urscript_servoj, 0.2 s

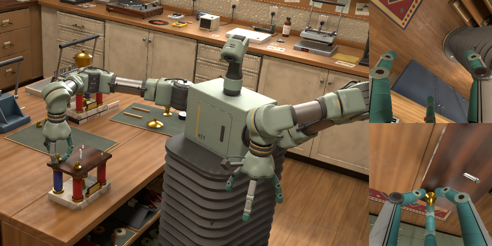R joints 94 53 -86 93 -128 120 77, 515 -335 166, 0 1 -100, -21 98 1, 22, tips 0 -19 145, 17 8 147, -16 9 147. L joints -2 130 12 122 -78 90 -84, 327 364 302, 0 0 -100, 0 -100 0, 142, tips 0 82 147, 71 -41 147, -71 -41 147. Torso joints 306. Base. Camera 1268 1001 1019, -65 -64 -41, -73 68 9
servoj([1.6353, 0.9309, -1.4931, 1.6294, -2.2330, 2.0896, 1.3502]) # right
rq_move(216) # right
set_thumb([0.000, -0.019, 0.145]) # right
set_index([0.017, 0.008, 0.147]) # right
set_middle([-0.016, 0.009, 0.147]) # right
servoj([-0.0372, 2.2694, 0.2098, 2.1375, -1.3610, 1.5795, -1.4670]) # left
rq_move(0) # left
set_thumb([0.000, 0.082, 0.147]) # left
set_index([0.071, -0.041, 0.147]) # left
set_middle([-0.071, -0.041, 0.147]) # left
set_torso([0.306])
set_base([0.000, 0.000, 0.0000])

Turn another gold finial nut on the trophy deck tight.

servoj([1.6372, 0.9319, -1.4922, 1.6323, -2.2336, 2.0941, 1.3584]) # right
rq_move(209) # right
set_thumb([0.000, -0.022, 0.145]) # right
set_index([0.020, 0.010, 0.147]) # right
set_middle([-0.018, 0.009, 0.146]) # right
servoj([-0.0389, 2.2698, 0.2103, 2.1365, -1.3608, 1.5790, -1.4672]) # left
set_base([0.000, 0.000, 0.0001])
